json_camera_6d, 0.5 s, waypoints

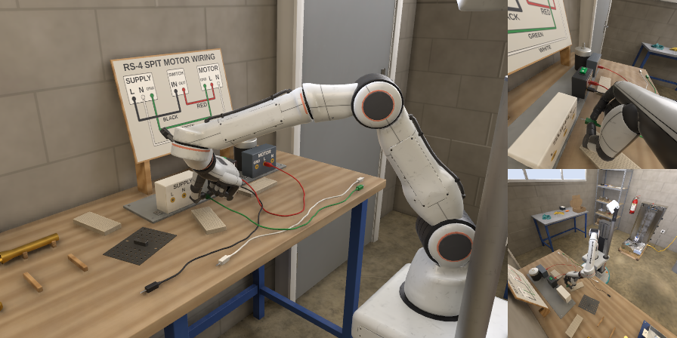R -137 85 1239, -29 74 60, 70 -26 66, 0, tips 26 51 154, 26 80 157, 9 64 89, -14 61 79, -32 60 72. Base. Camera 1407, -1 -93 -36
{"arm": {"position": [-0.137, 0.085, 1.239], "rotation": [-0.651, -0.616, 0.444, 0.702, -0.264, 0.662], "gripper": 0.000, "thumb": [0.026, 0.051, 0.154], "index": [0.026, 0.080, 0.157], "middle": [0.009, 0.064, 0.089], "ring": [-0.014, 0.061, 0.079], "little": [-0.032, 0.060, 0.072]}, "base": [0.000, 0.000, 0.000]}

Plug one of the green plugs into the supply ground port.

{"arm": {"position": [-0.143, 0.083, 1.243], "rotation": [-0.650, -0.616, 0.444, 0.702, -0.264, 0.662], "gripper": 0.000, "thumb": [0.027, 0.055, 0.153], "index": [0.027, 0.076, 0.155], "middle": [0.009, 0.064, 0.089], "ring": [-0.014, 0.062, 0.079], "little": [-0.031, 0.060, 0.072]}, "base": [0.000, 0.000, 0.000]}
